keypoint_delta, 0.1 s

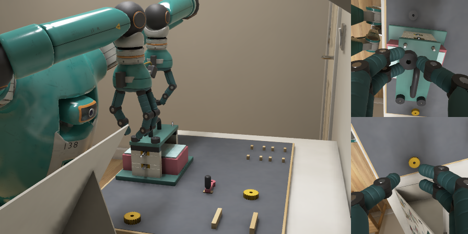R -96 275 886, 0 100 0, 86 0 -51, 24, tips 0 -21 146, 12 20 146, -12 20 147. L -59 284 1207, -3 100 2, 97 3 -24, 13, tips 0 16 145, 12 -14 147, -12 -13 146. Base. Camera 1285, -1 27 96, 100 2 0

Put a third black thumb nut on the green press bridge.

R500500500497500502505500497t500500500i500500500m500500500 L491519492488500504512500496t500481492i500515494m500513494 B500500500
